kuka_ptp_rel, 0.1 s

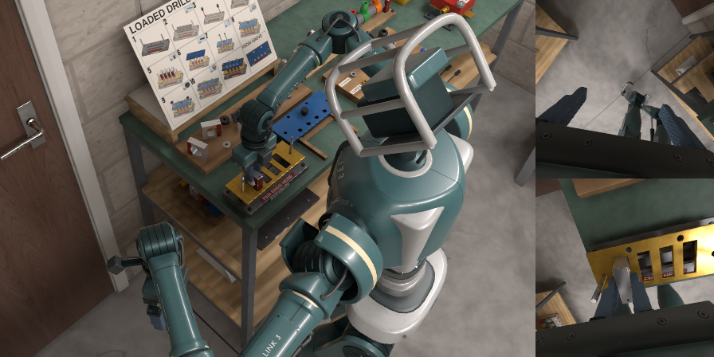R joints 94 23 -105 109 -90 75 -85, 386 -37 89, 0 2 -100, -16 -99 -2, 19. L joints 132 94 -121 129 -86 100 -121, 303 382 186, 0 0 -100, 39 -92 0, 110. Torso joints 437. Base. Camera -129 747 1286, 31 -52 -79, -83 -56 4

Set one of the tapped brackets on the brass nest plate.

R: PTP_REL {A1 -0.29, A2 -0.27, A3 -0.16, A4 -0.24, A5 -0.28, A6 -0.20, A7 0.10}
R: GRIP(8.5)
